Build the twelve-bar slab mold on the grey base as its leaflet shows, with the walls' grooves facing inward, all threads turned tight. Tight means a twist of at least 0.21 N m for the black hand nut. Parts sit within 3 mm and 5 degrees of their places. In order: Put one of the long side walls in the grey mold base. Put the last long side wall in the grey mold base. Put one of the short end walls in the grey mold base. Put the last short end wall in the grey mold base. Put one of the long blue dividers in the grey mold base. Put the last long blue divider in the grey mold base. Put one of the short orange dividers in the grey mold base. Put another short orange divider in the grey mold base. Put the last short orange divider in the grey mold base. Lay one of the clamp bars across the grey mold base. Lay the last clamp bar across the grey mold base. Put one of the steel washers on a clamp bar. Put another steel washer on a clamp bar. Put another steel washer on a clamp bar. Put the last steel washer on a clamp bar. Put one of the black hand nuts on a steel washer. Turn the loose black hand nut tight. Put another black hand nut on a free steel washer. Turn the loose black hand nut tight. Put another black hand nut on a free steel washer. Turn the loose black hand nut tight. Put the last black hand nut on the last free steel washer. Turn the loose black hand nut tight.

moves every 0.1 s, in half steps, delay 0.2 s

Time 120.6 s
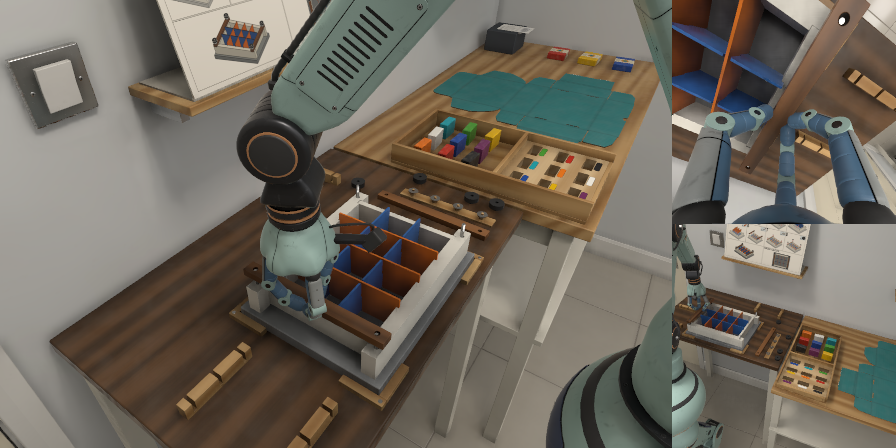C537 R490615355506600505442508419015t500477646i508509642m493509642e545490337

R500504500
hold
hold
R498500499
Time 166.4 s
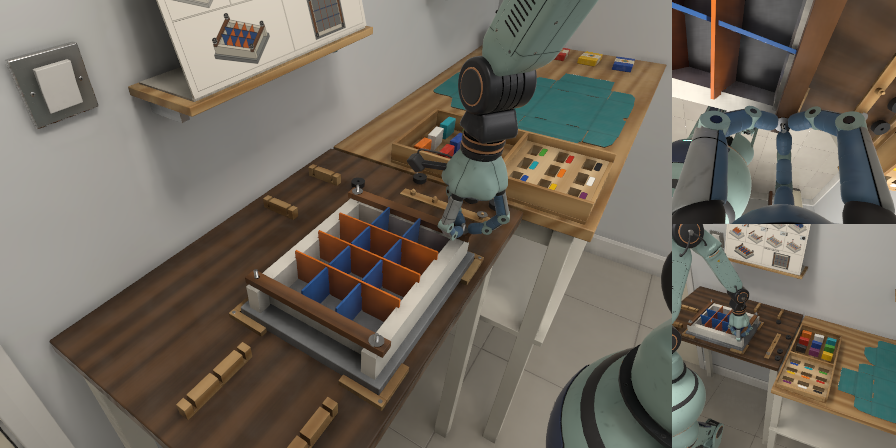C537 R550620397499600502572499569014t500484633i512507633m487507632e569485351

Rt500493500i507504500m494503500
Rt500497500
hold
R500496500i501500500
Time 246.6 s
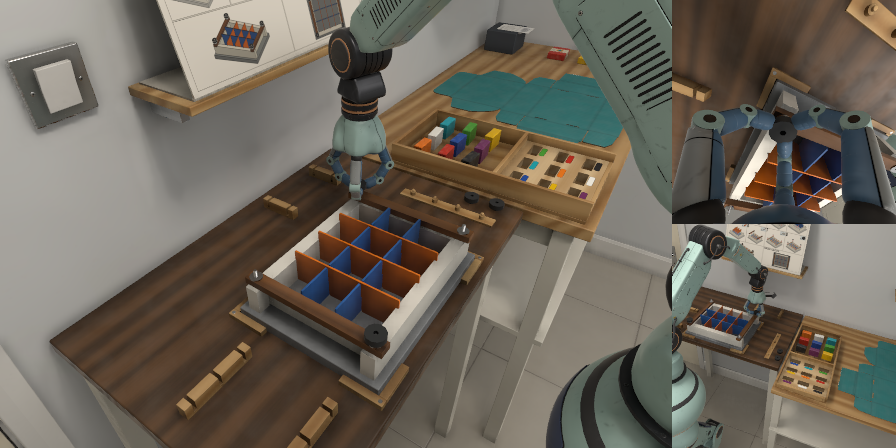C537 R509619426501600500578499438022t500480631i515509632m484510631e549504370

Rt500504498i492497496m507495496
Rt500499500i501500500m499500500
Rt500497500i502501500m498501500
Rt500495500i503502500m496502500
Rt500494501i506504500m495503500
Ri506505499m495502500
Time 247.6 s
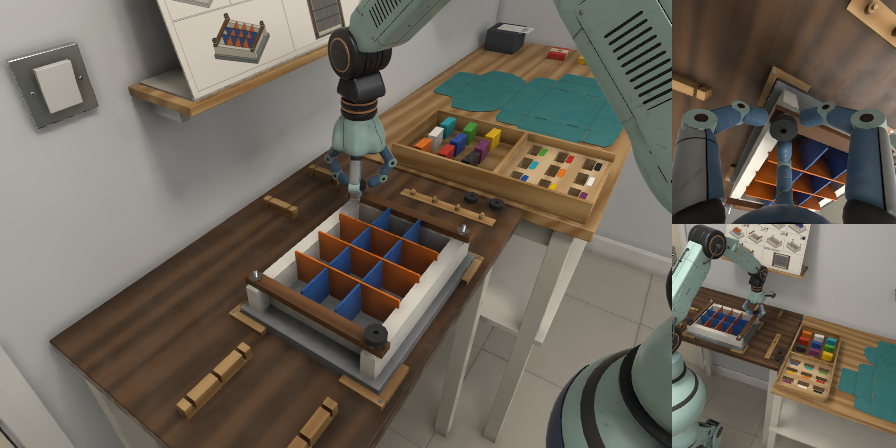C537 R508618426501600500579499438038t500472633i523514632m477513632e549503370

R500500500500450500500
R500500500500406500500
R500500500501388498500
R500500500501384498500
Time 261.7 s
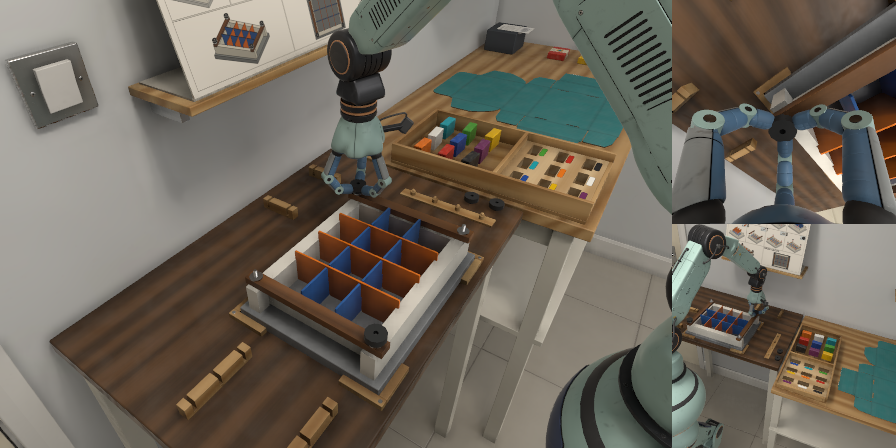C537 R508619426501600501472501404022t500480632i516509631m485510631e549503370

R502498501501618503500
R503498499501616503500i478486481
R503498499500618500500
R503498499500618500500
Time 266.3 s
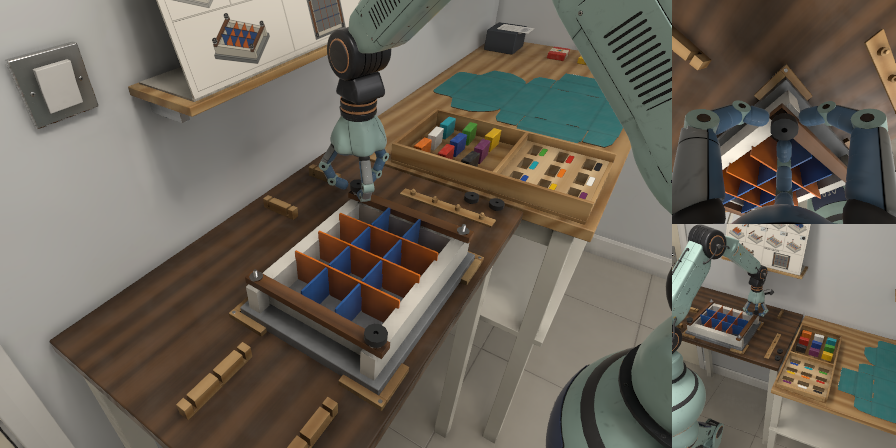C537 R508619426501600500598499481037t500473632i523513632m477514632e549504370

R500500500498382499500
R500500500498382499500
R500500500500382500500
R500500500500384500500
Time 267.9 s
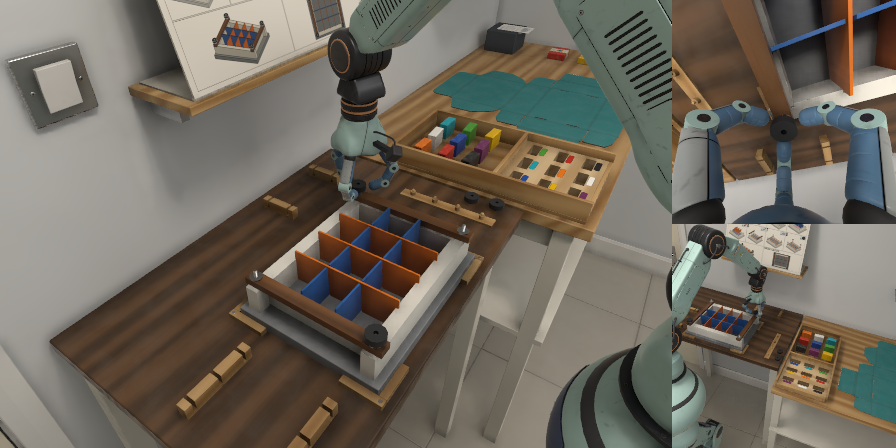C537 R508619426501600500403501477037t500473632i523513632m477514632e549503370

R500500500501382498500
R500500500500382500500
R500500500498382499500
R500500500498384499500
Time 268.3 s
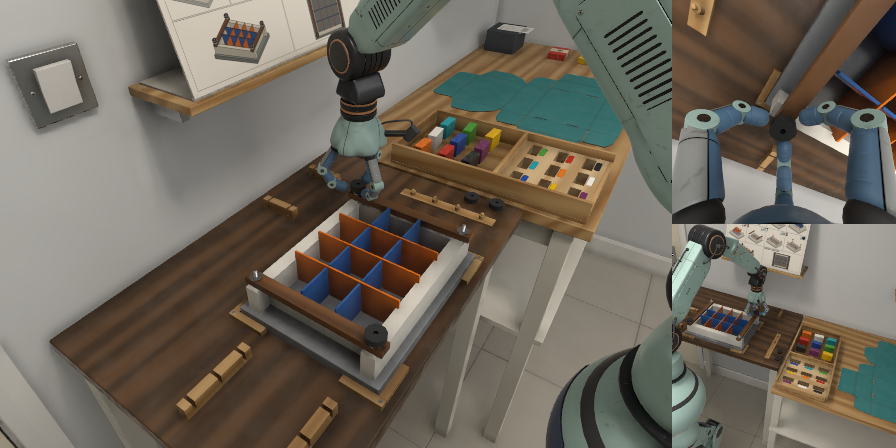C537 R508619426501600501457501410037t500473632i523513632m477514632e549503370

R500500500498392499500
R500500500500432500500
R500500500500476500500
R500500500
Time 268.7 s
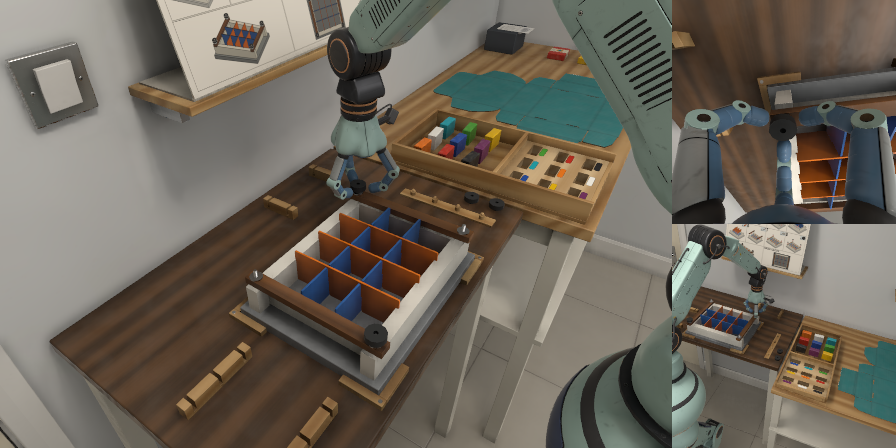C537 R508619426501600500536499407037t500473632i523513632m477514632e549504370

hold
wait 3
R500502500
hold
hold
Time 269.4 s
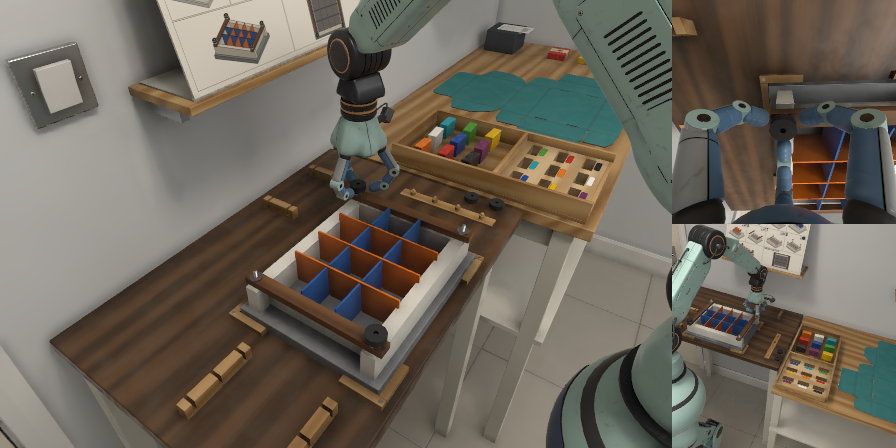C537 R508619426501600500540499408037t500473632i523513632m477514632e549504370

hold
Rt500505500i496498500m504498500
hold
Ri496498500m504498500
Rt500498500i496498500m504498500
Ri496498500m504498500
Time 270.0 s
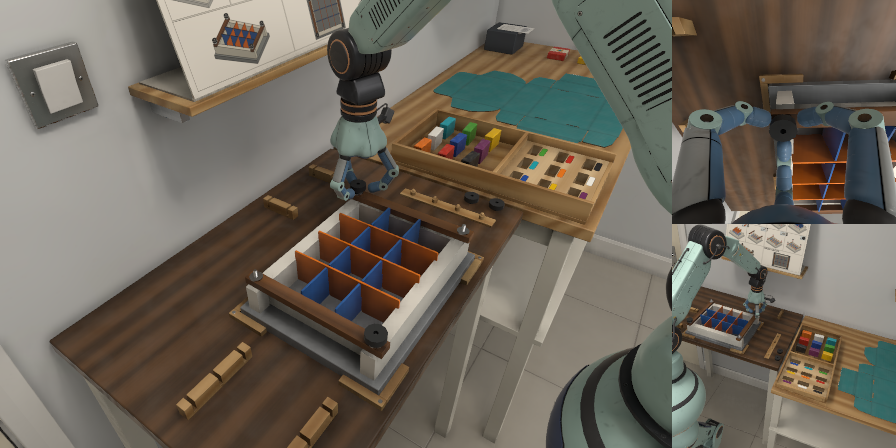C537 R508619426501600500540499408032t500477632i521512632m479512632e549504370

Rt500498500i496498500m504497500
Ri500501500m504497500
Rt500508496i491495494m508495494
Rt500515492i482490486m517490486
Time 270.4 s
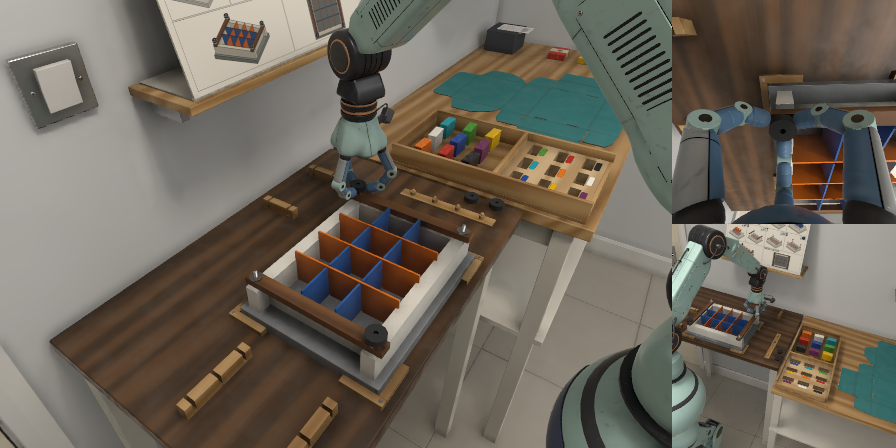C537 R509619426501600500540499408027t500475633i518510633m483510633e549504370

Rt500520488i475486478m523487478
R500498500502526501500t500514492i480489484m519489485
R500498500502574501500t500511494i483491488m516491488
R500498500500606500500
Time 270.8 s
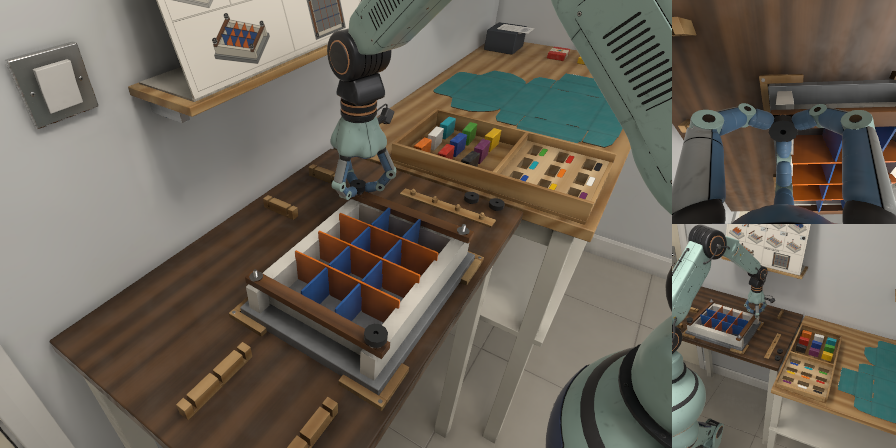C537 R508619426501600500537499407022t500479631i516509631m484509631e549504370

R500498500500616500500t500512493i482492487m517489487
R500498500502616501500t500513491i479491484m519488484
R500498500502618501500t500515490i477490482m521487482
R502498501499618502500t500516489i476489481m522486481
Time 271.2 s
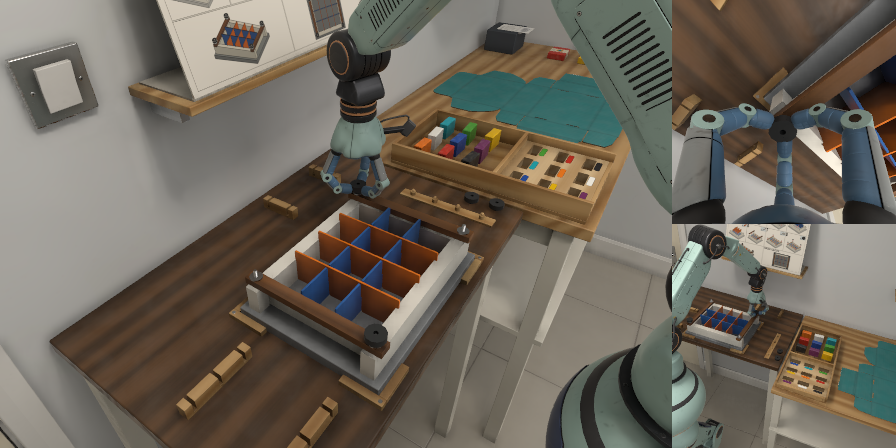C537 R508619426501600500461501408022t500479631i516508631m484510631e548504370

R502498501499616502500
R502498501502616501500
R502498501502618501500
R503498499502618501500
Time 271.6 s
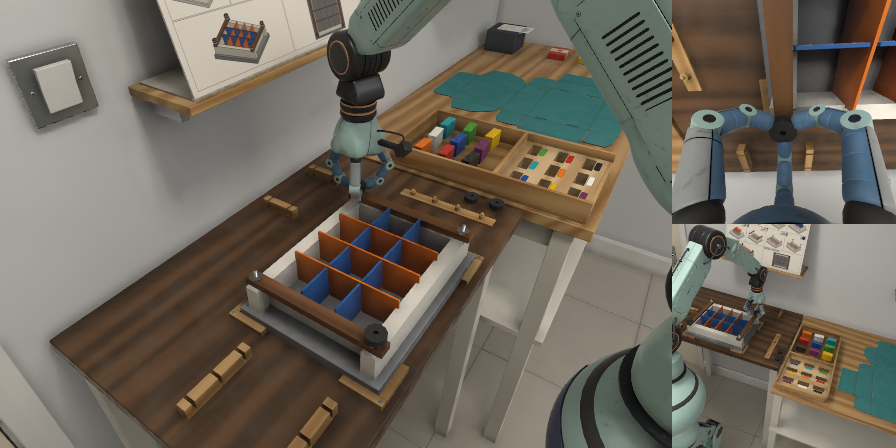C537 R508619426501600500404501472022t500480631i516508631m484510631e548504370

R503498499500618500500
R503498499500616500500
R503498499502618501500i476490481
R503498499502618501500
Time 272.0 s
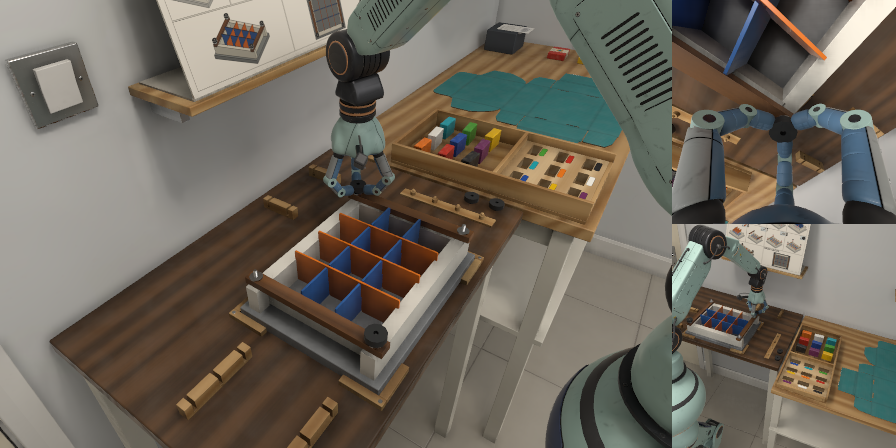C537 R508619426502600500418502557022t500480631i516508631m484510631e548504370

R503498499501616503500
R503498499501618503500
R504498497502618501500
R502498496500618500500
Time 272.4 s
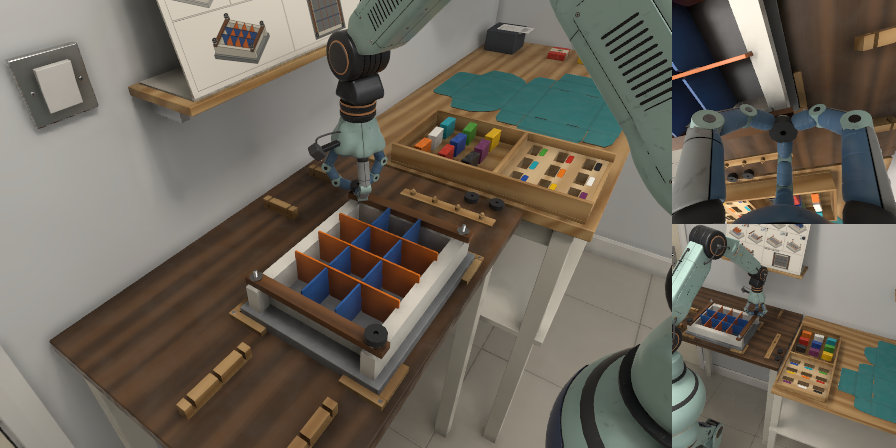C537 R508619426501600500492500600022t500480630i516509631m484510631e548504370

R502498496500618500500
R502498496502618501500
R502498496502616501500t500514491i475491481
R502498496502616501500
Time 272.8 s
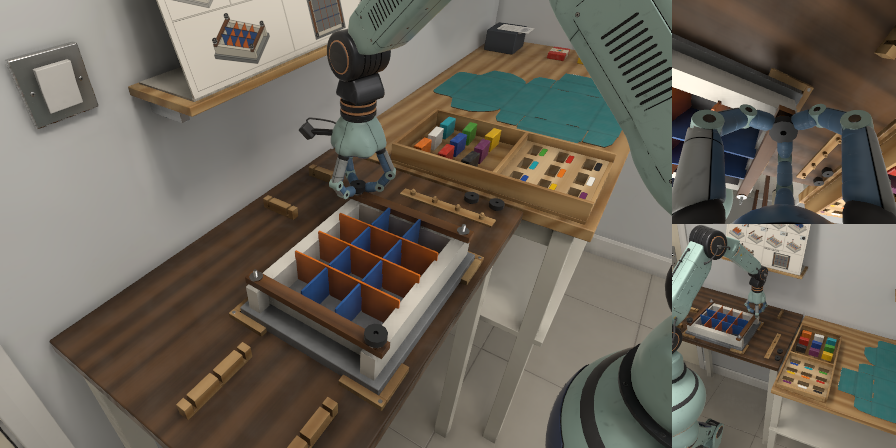C537 R508619426501600499573499568022t500480630i516508631m484510631e548504370

R501498498502618501500
R500498496502618501500
R500498496502618501500i474494480m521483480
R499498497500590500500
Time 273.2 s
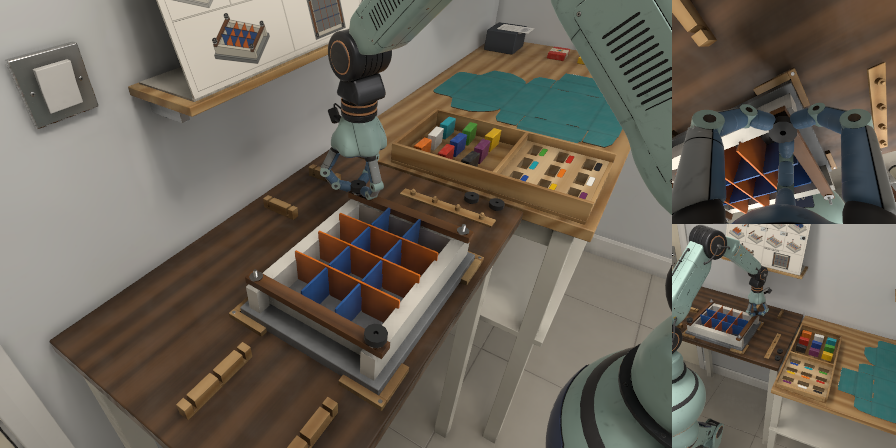C537 R509619426501600500599499486021t500481630i517506631m486512631e549504370

R499498497500544500500i472498480m518479480
hold
Ri471499480m516477480
hold
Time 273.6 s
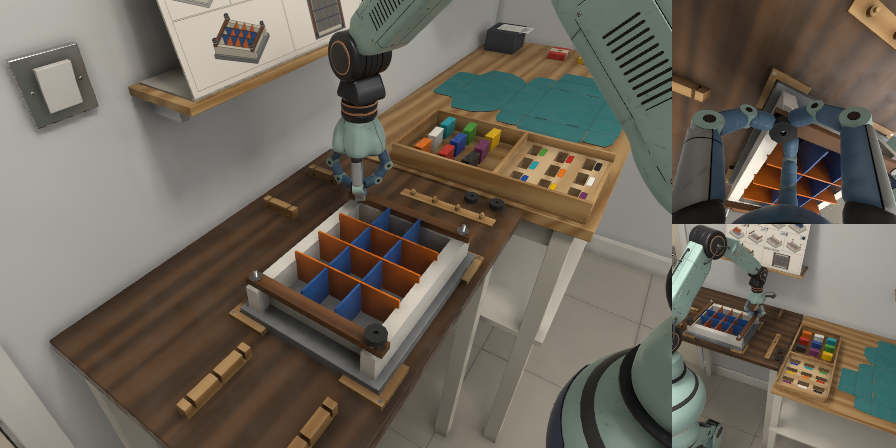C537 R509619426501600500579499439022t500480630i518504631m489515630e549504370

Rt500508496i487495492m510488491
Rt500501500i504492501m500501501
Rt500499500i506494501m498502501
Rt500497499i506496500m496503500
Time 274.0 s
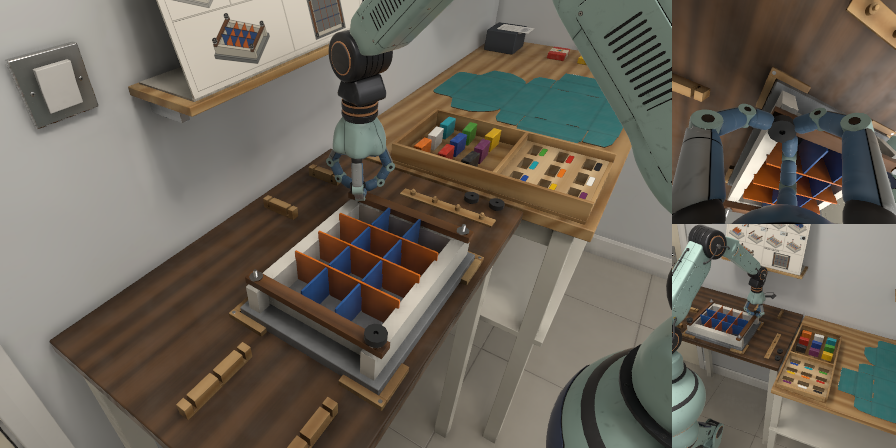C537 R509619426501600500579499439021t500479631i514511631m490514631e549504370

Rt500495500i507501499m491502500
Rt500494501i506504499m490502500
Rt500497501i504506500m491498501
Rt500500501i501504501m495497501
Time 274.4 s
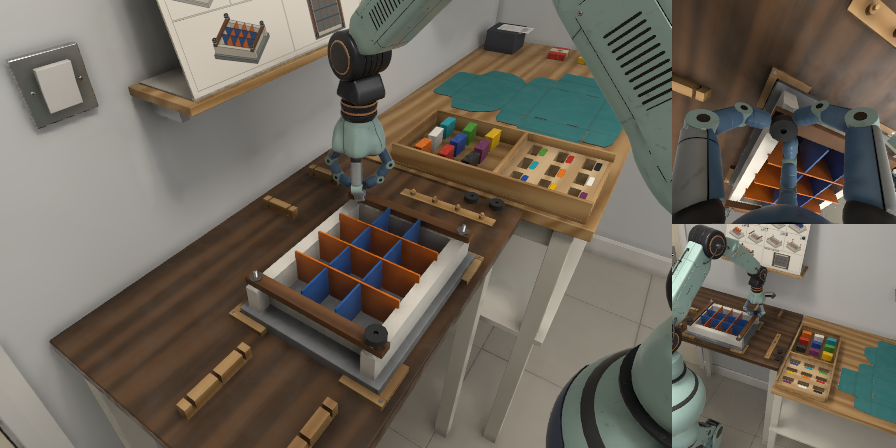C537 R508619426501600500579499438031t500475631i522508632m484517631e549504370

Ri499502501
hold
R500500500500478500500
R500500500500436500500m500499500
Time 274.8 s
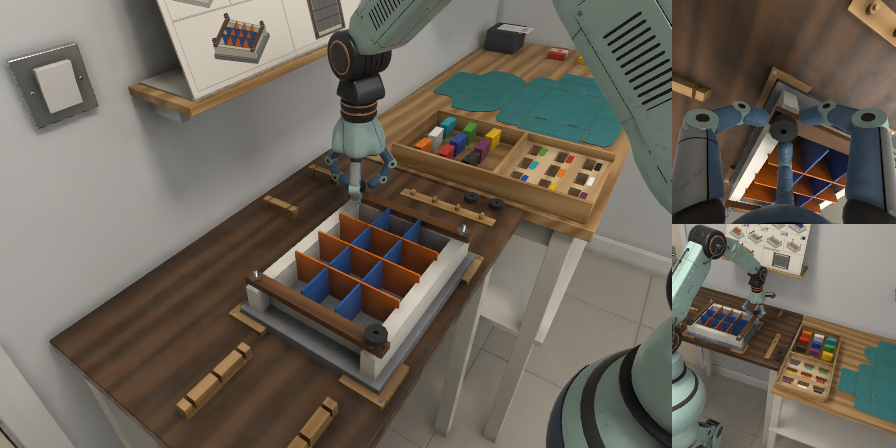C537 R508619426501600500579499438037t500473632i524513632m478514632e549504370

R500500500498408499500
R500500500498400499500
R500500500500400500500
R500498500500398500500
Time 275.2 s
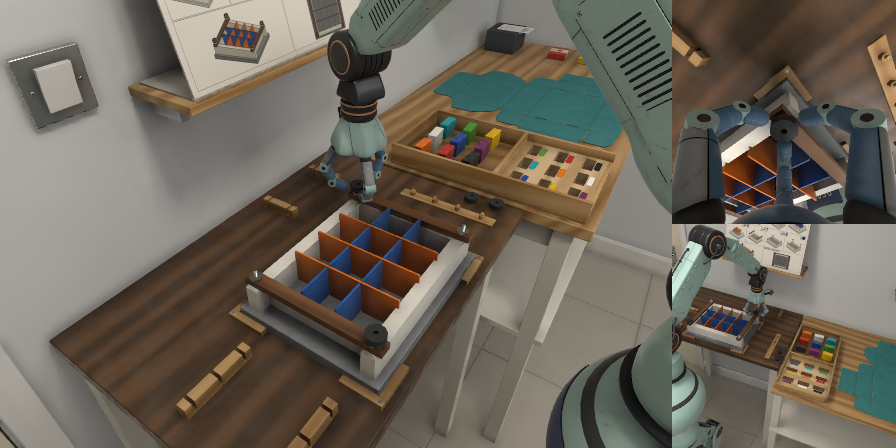C537 R508619426501600500599499484037t500474632i523513632m477513632e549504370

R500498500498400499500
R500500500498398499500
R500502500500400500500
R500500500500402500500
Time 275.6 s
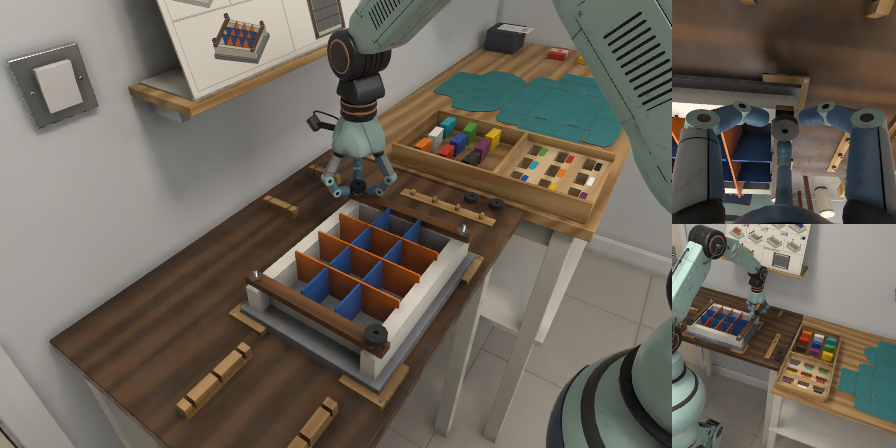C537 R508619426501600500582499558037t500474632i523513632m477513632e549504370

R500498500500422500500
R500500500500462500500
hold
hold
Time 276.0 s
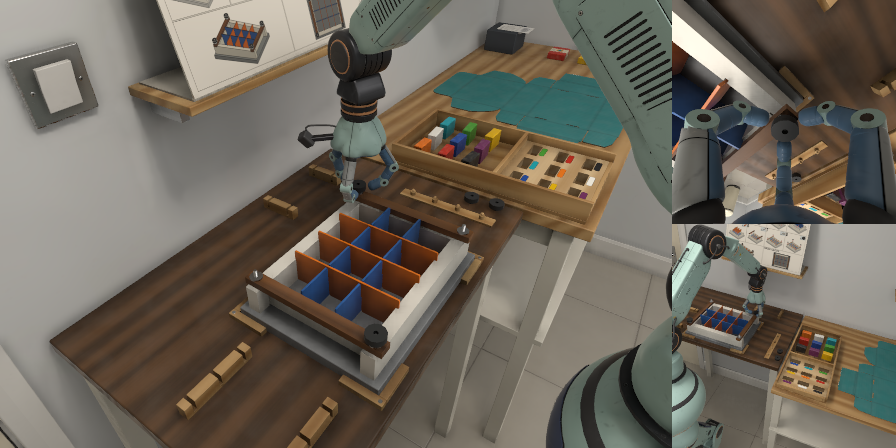C537 R508619426501600500532499595037t500474632i523513632m477513632e549504370

hold
Rt500505500i496498500m504498500
hold
Ri496498500m504498500
Rt500503500i496498500m504497500
Ri499500500m504497500
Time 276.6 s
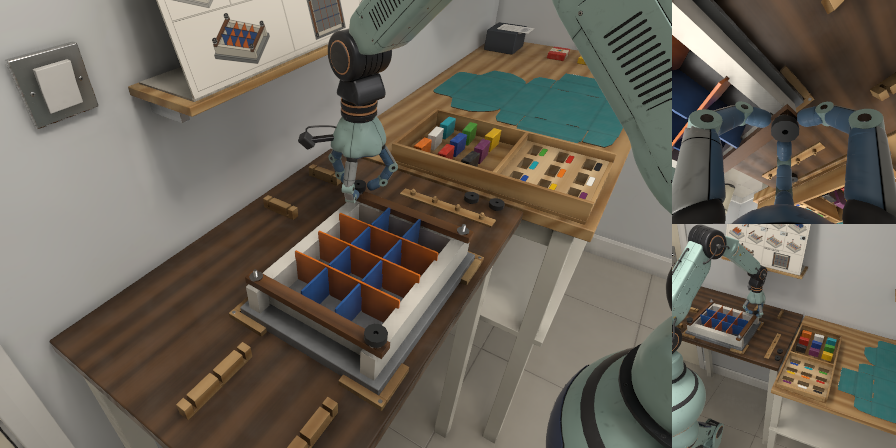C537 R508619426501600500531500595031t500477632i521512632m480512632e549504370

Rt500503500i500501500m499500500
Rt500498500i499500500m501500500
R500500500t500505496i489494493m510494493
Rt500512491i480488485m520489485
Rt500518487i475486478m525485478
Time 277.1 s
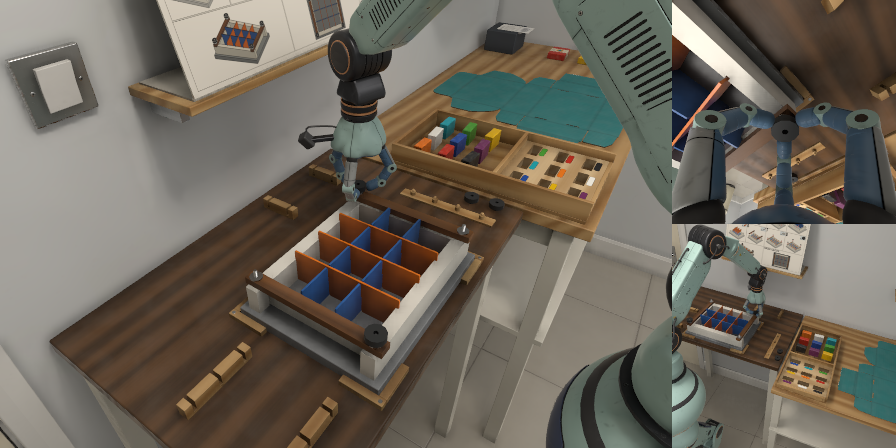C537 R508619426501600500531500595027t500479632i520511633m482511633e549504370

R500498500500524500500t500517489i476487480m523486480
R501498498500564500500t500516490i476489481
R500496500500578500500
R500496500500564500500i474493481m520483481
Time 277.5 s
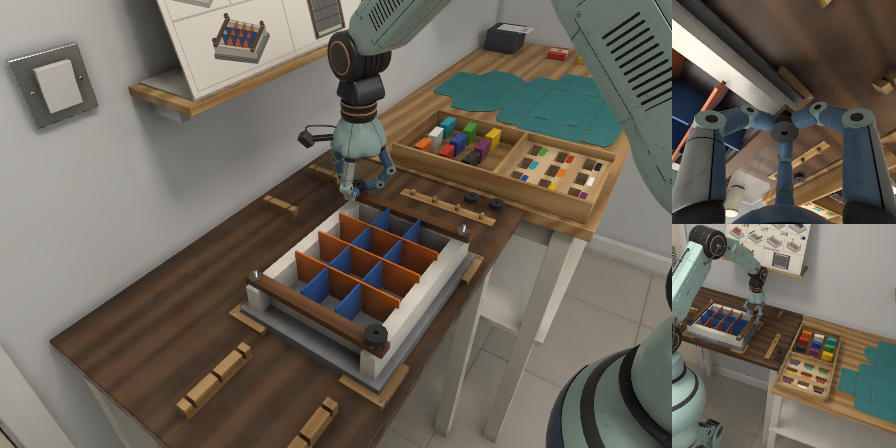C537 R508619426501600500544500590022t500482630i519506631m485511631e548504370

R500498500502540501500m517481482
R499498502502518501500i472494481m515479482
hold
hold
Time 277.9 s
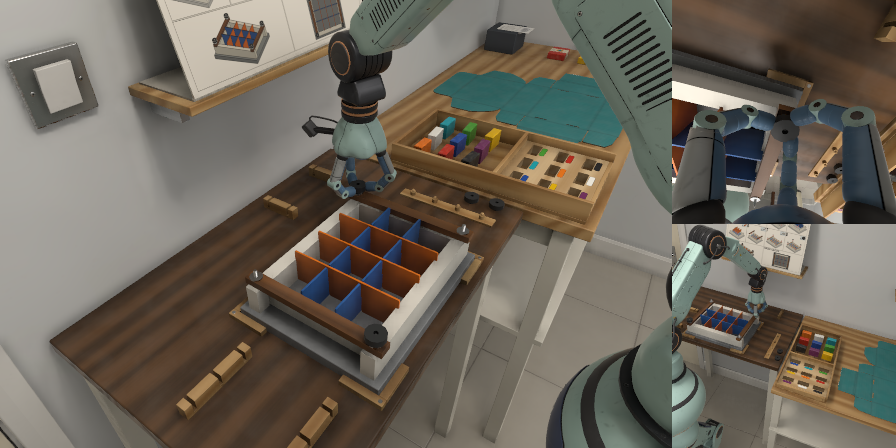C537 R509619426501600500575499566022t500482631i520505631m490515630e549504370

R499498502500530500500i472496481m514477482
R499498502500554500500
R499498502501550498500
R499498502501536498500t500516489m513476482
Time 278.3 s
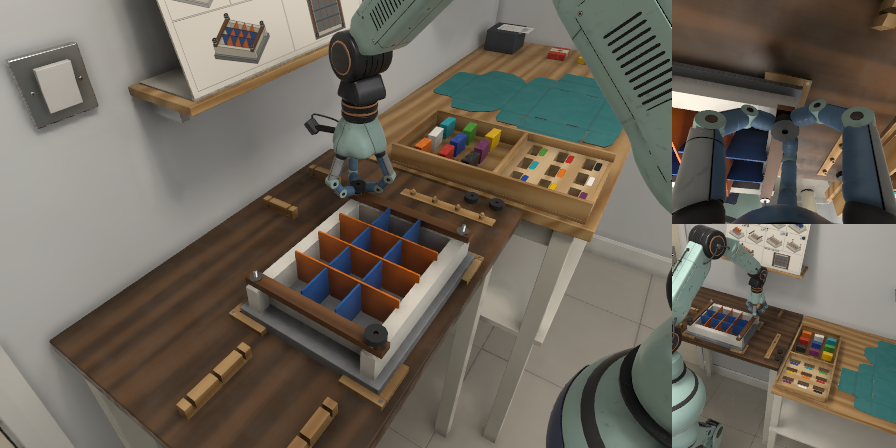C537 R509619426501600500584500555022t500481631i519506631m489514630e549504370

R499498502500520500500
hold
Ri472496481m513475481
hold
